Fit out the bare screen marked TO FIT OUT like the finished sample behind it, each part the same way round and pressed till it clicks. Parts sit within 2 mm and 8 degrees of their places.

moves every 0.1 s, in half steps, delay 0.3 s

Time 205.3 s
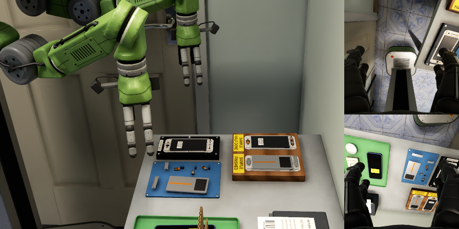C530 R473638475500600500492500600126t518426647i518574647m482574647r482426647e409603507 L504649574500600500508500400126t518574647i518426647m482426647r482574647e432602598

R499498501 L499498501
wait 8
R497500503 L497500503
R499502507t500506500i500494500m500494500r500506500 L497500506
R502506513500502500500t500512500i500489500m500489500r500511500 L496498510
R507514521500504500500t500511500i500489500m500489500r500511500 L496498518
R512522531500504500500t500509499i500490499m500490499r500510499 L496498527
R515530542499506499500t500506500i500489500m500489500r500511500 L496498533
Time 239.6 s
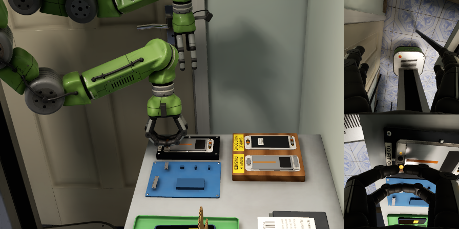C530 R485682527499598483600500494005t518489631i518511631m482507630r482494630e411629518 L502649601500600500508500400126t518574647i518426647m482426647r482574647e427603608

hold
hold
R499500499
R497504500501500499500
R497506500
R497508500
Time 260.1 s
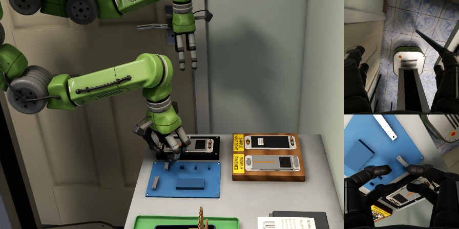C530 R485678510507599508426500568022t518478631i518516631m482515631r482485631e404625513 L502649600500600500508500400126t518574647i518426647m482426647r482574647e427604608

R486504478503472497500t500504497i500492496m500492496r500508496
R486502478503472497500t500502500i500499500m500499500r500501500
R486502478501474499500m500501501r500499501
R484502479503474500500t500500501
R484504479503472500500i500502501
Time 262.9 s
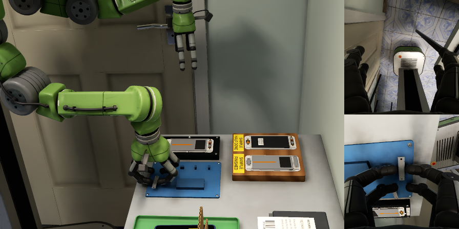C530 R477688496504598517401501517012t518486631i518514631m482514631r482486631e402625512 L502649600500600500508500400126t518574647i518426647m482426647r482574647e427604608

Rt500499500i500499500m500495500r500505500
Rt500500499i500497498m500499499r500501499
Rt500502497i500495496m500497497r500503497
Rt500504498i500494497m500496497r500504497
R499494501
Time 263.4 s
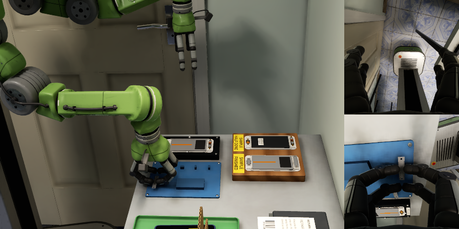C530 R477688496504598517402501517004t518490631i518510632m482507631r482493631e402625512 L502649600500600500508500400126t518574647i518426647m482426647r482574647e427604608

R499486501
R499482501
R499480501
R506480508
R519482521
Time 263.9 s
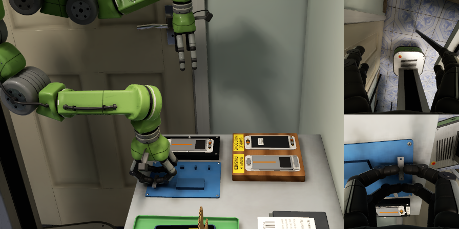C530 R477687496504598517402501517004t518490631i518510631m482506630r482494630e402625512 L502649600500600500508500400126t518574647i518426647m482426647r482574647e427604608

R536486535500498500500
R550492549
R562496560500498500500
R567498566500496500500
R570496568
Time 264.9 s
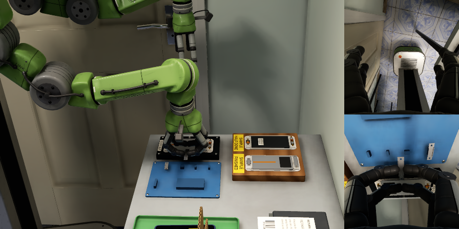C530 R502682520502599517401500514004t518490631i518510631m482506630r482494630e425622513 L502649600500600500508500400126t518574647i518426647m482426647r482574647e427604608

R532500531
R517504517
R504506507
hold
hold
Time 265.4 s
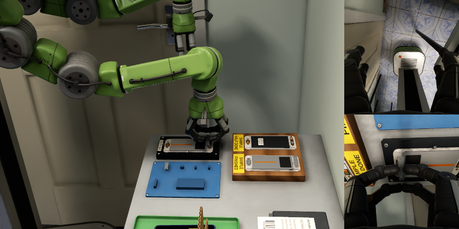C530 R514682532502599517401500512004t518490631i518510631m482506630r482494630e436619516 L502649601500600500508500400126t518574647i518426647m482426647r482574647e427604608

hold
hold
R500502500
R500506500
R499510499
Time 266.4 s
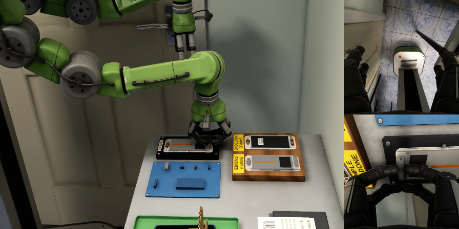C530 R515685533502598517401500512004t518490631i518510631m482506630r482494630e436619516 L502649600500600500508500400126t518574647i518426647m482426647r482574647e427604608

hold
Rt500503498i500495497
R499500499t500501499i500498499m500499499r500501499
R499498499t500499500i500501500m500501500r500499500
R497496500t500498500
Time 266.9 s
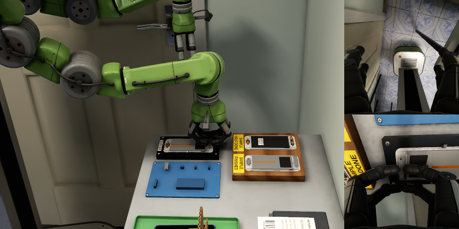C530 R515685533502598517401500512004t518490631i518510631m482506630r482494630e436619517 L502649601500600500508500400126t518574647i518426647m482426647r482574647e427604608

R497492500t500497500i500502500m500502500r500498500
R497488500t500496500i500504500m500506500r500494500
R496486499
R490486496t500499500m500505501r500495501
R479490488500498500500
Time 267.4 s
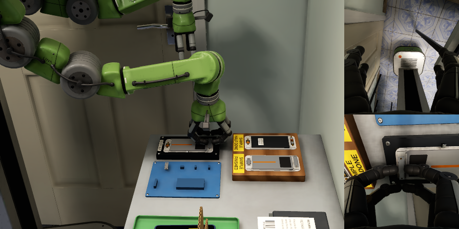C530 R515684533502598517401500512009t518487631i518512631m482509630r482491630e436619516 L502649600500600500508500400126t518574647i518426647m482426647r482574647e427604608

R464494479
R450498471500498500500
R439498463500496500500
R429498456
R424498454499496501500
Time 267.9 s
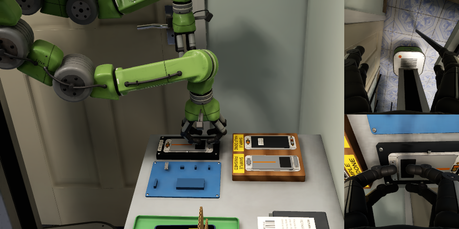C530 R508682528503598517401501511013t518486631i518515631m482514631r482486631e429621515 L502649600500600500508500400126t518574647i518426647m482426647r482574647e427604608

R427500457499496501500
R434500461500496500500
R447500468
R459502477499498501500
R474508486
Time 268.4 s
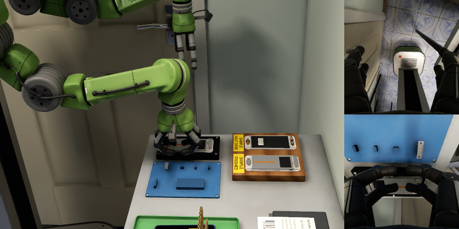C530 R489682516503598517400501508013t518486631i518515631m482514631r482486631e411625512 L502649600500600500508500400126t518574647i518426647m482426647r482574647e427604608

R489512495
R496508499
hold
hold
R499502501
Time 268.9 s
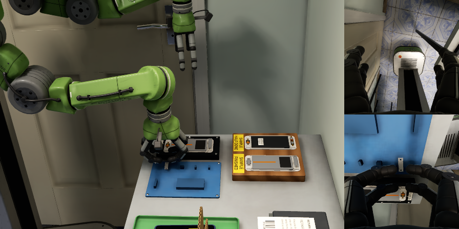C530 R483684513502599517400501507013t518486631i518515631m482514631r482486631e406625512 L502649600500600500508500400126t518574647i518426647m482426647r482574647e427604608

R500506503501500501500
R499510504
R500514503
R500514503
R499510501
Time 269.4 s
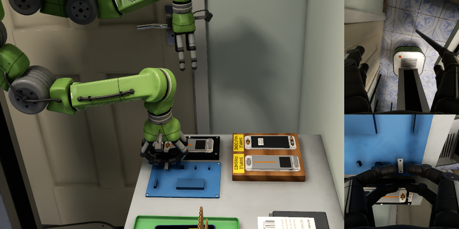C530 R484685513501598518400500507013t518486631i518515631m482514631r482486631e406625512 L502649600500600500508500400126t518574647i518426647m482426647r482574647e427604608

hold
hold
hold
Rt500506500i500494499m500495500r500505500
hold
Rt500505500m500495500r500505500
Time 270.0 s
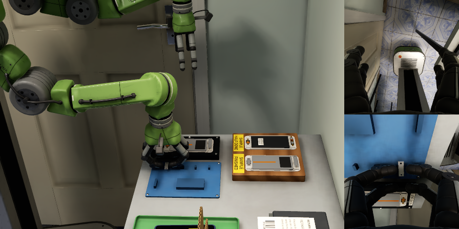C530 R484688513501598518400500507013t518486631i518515631m482514631r482486631e406626512 L502649600500600500508500400126t518574647i518426647m482426647r482574647e427604608

Rt500501500i500498500m500495500r500505500
Rt500499500i500500499m500495500r500505500
Rt500500499i500498499m500499499r500501499
Rt500503498i500495498m500497497r500503497
Ri500494498m500496497r500504497
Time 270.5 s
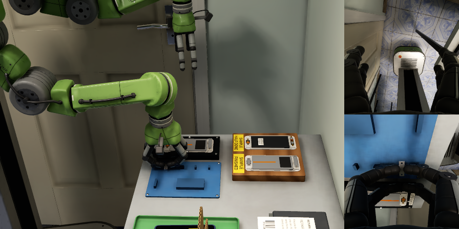C530 R484688513501598518400500507004t518490631i518511631m482507631r482493631e406626512 L502649600500600500508500400126t518574647i518426647m482426647r482574647e427604608

R497496500i500494497
R497488500t500504498
R499482501
R499480501
R499480513
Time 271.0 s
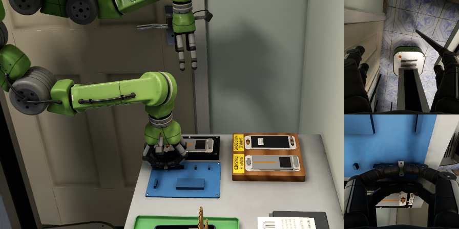C530 R484687513501598518400500507003t518490631i518510631m482506630r482494630e406626512 L502649600500600500508500400126t518574647i518426647m482426647r482574647e427604608

R500480534
R504486557500504500500
R504492573500506500500
R504496576500506500500
R502496569
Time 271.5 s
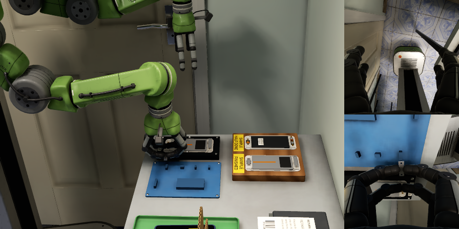C530 R484682518501598517400500507003t518491631i518510631m482506630r482494630e406625513 L502649600500600500508500400126t518574647i518426647m482426647r482574647e427604608

R501500551501502499500
R500506528501502499500
R499506513
hold
hold
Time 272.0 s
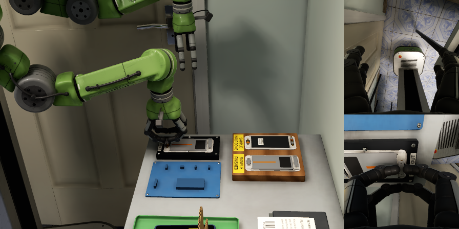C530 R485682535502599517401500511003t518491631i518510631m482506630r482494630e407626515 L502649601500600500508500400126t518574647i518426647m482426647r482574647e427604608

hold
R499502499
R499506499
R499510501
R499512501500502500500
R497508500
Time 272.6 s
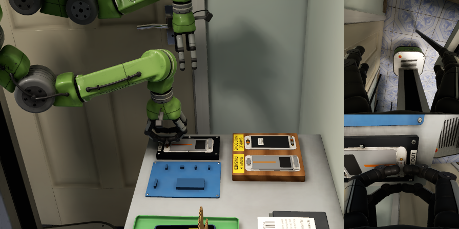C530 R485683536502598517401500512003t518491631i518510631m482506630r482494630e407626515 L502649600500600500508500400126t518574647i518426647m482426647r482574647e427604608

R497506500
hold
hold
R499500499t500502499i500495498m500497499r500503499
R499498499t500501499i500498499m500499499r500501499
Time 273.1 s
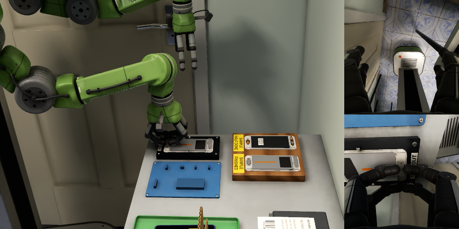C530 R485686536502598517401500512003t518491631i518510631m482506630r482494630e407627515 L502649600500600500508500400126t518574647i518426647m482426647r482574647e427604608

Rt500499500i500501500m500501500r500499500
R497496500t500498500i500502500
R497490500t500497500i500503500m500502500r500498500
R499486501t500496500i500504500m500506500r500494500
R500484500
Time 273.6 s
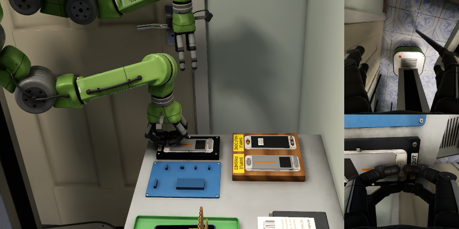C530 R485686536502598517401500512004t518490631i518510631m482507630r482493630e407627515 L502649601500600500508500400126t518574647i518426647m482426647r482574647e427604608

R499482499499502501500m500505501r500495501
R497482494493510502500
R496482493487520502500
R497482492483526503500
R498484490483526506500
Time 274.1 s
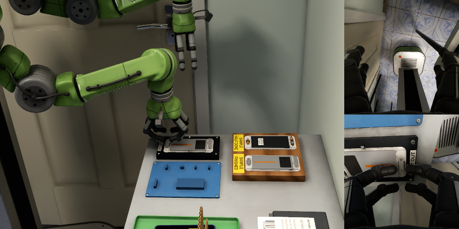C530 R485682536502599516401500514012t518486631i518514631m482513630r482487630e407626515 L502649600500600500508500400126t518574647i518426647m482426647r482574647e427604608

R498488490486522506500
R498490493489518503500
R497494497493510502500
hold
hold
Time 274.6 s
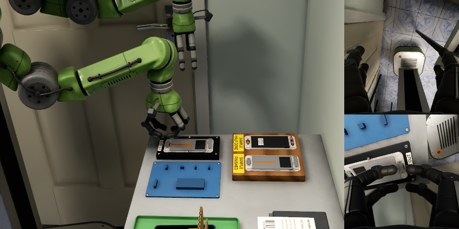C530 R485678533501600502406500535012t518486631i518515631m482514631r482486631e409625516 L502649601500600500508500400126t518574647i518426647m482426647r482574647e427604608

hold
Rt500503502i500499502m500500502r500500502
Rt500515507i500500511m500500511r500500511
Rt500532508i500495519m500495519r500505519
Rt500544501i500494520m500494520r500506520
Rt500540491i500494512
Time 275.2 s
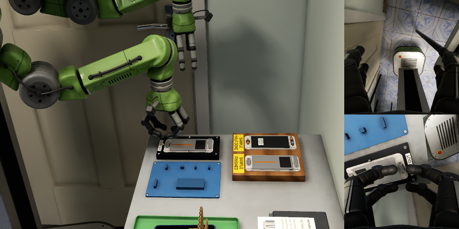C530 R485678533500600500407500538008t518491634i518515635m482515635r482485635e409624516 L502649600500600500508500400126t518574647i518426647m482426647r482574647e427604608

Rt500527488i500490503
Rt500519488i500484499m500495500r500505500
Rt499509493i500489499m500496499r500504499
Rt497504495i500475490m500492491r500508491
Rt490493500i500475474m500496477r500505477
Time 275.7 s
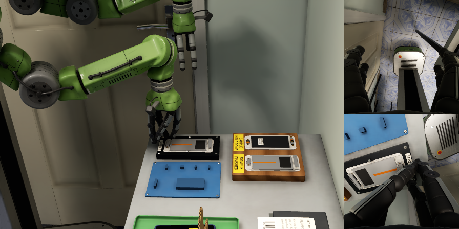C530 R485678533500600500407500538000t518523644i518532658m482509655r482491655e409624516 L502649600500600500508500400126t518574647i518426647m482426647r482574647e427604608

Rt485480502i500479458m500501461r500499461
Rt487480502i500486461m500505461r500494461
Rt494489500m500505477r500495477
Rt496494500i500504489m500500489r500500489
Ri500502494m500502497r500498497
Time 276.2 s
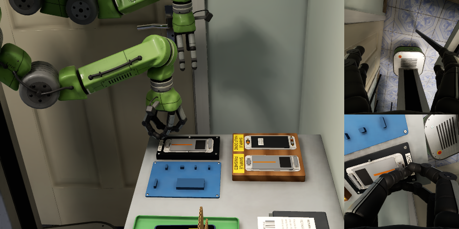C530 R485678533500600500407500538000t505508646i518511629m482507626r482494626e409624516 L502649600500600500508500400126t518574647i518426647m482426647r482574647e427604608

Rr500498498
R499500499500508500500t500501500
R499500499499522499500t500499501
R497500500499534499500t500501500i500499500
R497500500499544499500t500501500i500499499
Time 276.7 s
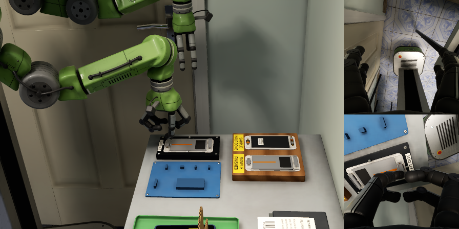C530 R485678533500600500408500540000t500499646i518512609m482511609r482489609e409624516 L502649600500600500508500400126t518574647i518426647m482426647r482574647e427604608

R497500500497548497500
R499502501497548497500
R499500501497548497500
R499500501497548497500
R499500501497550497500
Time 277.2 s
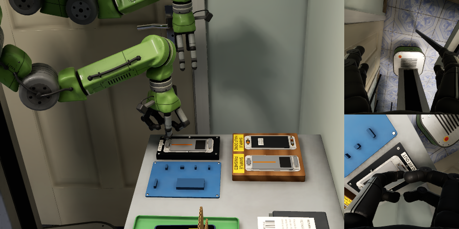C530 R485678532502600498431503572000t500500646i518511608m482511609r482489609e409626517 L502649600500600500508500400126t518574647i518426647m482426647r482574647e427604608

R499502501499550499500
R497502500499548499500
R497500500496548499500
R499500501497548500500
R499500501497548500500
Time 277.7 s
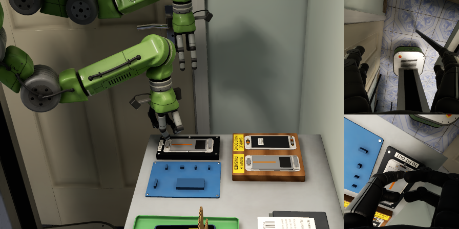C530 R485679533502600495466505594000t500500646i518511608m482511609r482489609e409627517 L502649601500600500508500400126t518574647i518426647m482426647r482574647e427604608

R500504500497542500500
R499510501497528500500
R497512500500514500500
R497512500500506500500
R499510499
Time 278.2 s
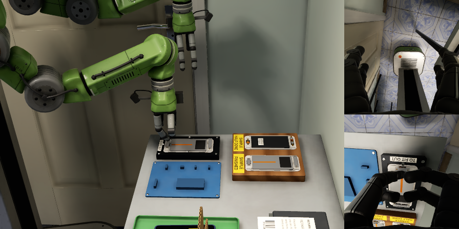C530 R485680533499600492509509599000t500500646i518511608m482511609r482489609e411628518 L502649601500600500508500400126t518574647i518426647m482426647r482574647e427604608

R499508501
R497510500
R497518500t500500501
R497526500
R499530501
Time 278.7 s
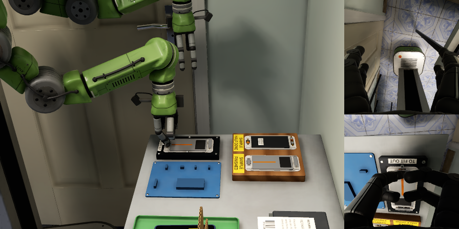C530 R485682533499600491512509599000t500501646i518511608m482511609r482489609e411628518 L502649600500600500508500400126t518574647i518426647m482426647r482574647e427604608

R499534501t500498502
hold
R499534501
hold
hold
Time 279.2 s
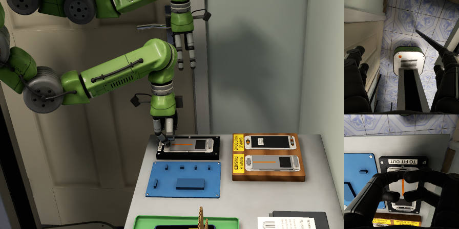C530 R484683532500600491512508599000t500502645i518511608m482511609r482489609e412629518 L501648600500600500508500400126t518574647i518426647m482426647r482574647e427604608

R499526501t501497503
R499518501
R499506501t501496503
R500496500t501496503
R503488500
R511484497
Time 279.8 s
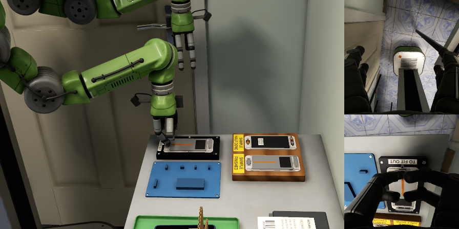C530 R485682533499600491512509599000t500501646i518511608m482511609r482489609e412629518 L501649601500600500508500400126t518574647i518426647m482426647r482574647e427604608

R534486494t499500500
R559492493t499502498
R581496492
R592498492
R588498490
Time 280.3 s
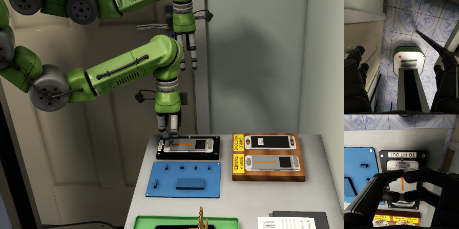C530 R489680532499600492512509599000t501498649i518511608m482511609r482489609e415627519 L502649601500600500508500400126t518574647i518426647m482426647r482574647e427604608

R572498492
R547502495
R521506498
R504508499
R500508500
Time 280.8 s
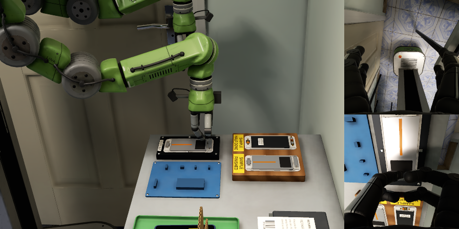C530 R511680530498600491512509599000t500500647i518511608m482511609r482489609e436621521 L502649601500600500508500400126t518574647i518426647m482426647r482574647e427604608

R499510499
R499510499
R497514500
R499522501
R499528501
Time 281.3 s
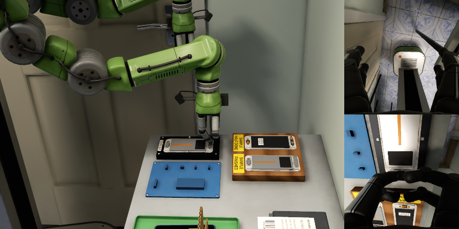C530 R515682530499600492512509599000t500500646i518511608m482511609r482489609e439620521 L502649600500600500508500400126t518574647i518426647m482426647r482574647e427604608

R497534500
hold
R497532503t499499502
hold
hold
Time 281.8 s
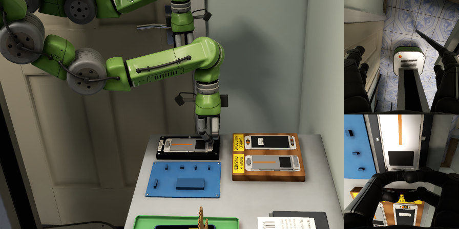C530 R514683529500600491512508599000t501502645i518511608m482511609r482489609e440620521 L501648600500600500508500400126t518574647i518426647m482426647r482574647e427604608

R497524503t499496503
R497516503
R499504501t499494504
R499494501t499493504
R499486501
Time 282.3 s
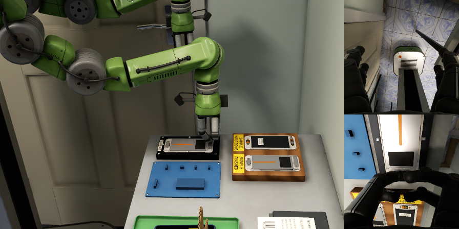C530 R514682530499600492512508599000t500503645i518511608m482511609r482489609e440620521 L501649600500600500508500400126t518574647i518426647m482426647r482574647e427604608

R496478499t500494502
R487464499t501500500
R480450500501500499500t501503498
R462442502504500499500t500504498
R448438502506500500500
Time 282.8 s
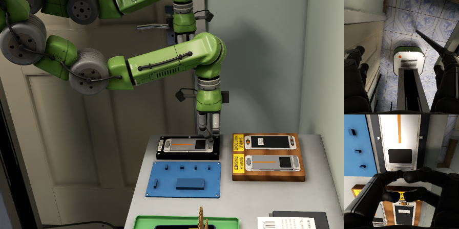C530 R514678530499600492512508599000t500496649i518511608m482511609r482489609e438620521 L502649601500600500508500400126t518574647i518426647m482426647r482574647e427604608

R438438504507500501500
R436442505507500501500
R443450504507500501500
R455460503
R469474503504500501500
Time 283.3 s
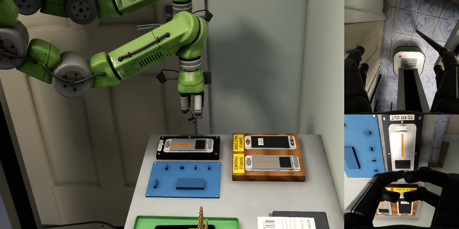C530 R501662531501600497512503599000t500500647i518511608m482511609r482489609e427620519 L502649600500600500508500400126t518574647i518426647m482426647r482574647e427604608

R479484502
hold
hold
hold
R497498500
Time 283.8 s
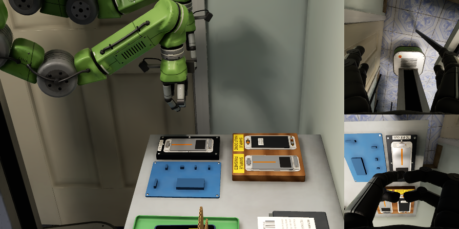C530 R493655531501600500511499599000t500500647i518511608m482511609r482489609e421618518 L502649600500600500508500400126t518574647i518426647m482426647r482574647e427604608

hold
Rt500499500i500500501
Rt503489504i500503511m500503511r500497511
Rt508467508i500520531m500520531r500480531
Rt513445504i500546537m500546537r500454537
Rt513443496i500555524m500555524r500445524
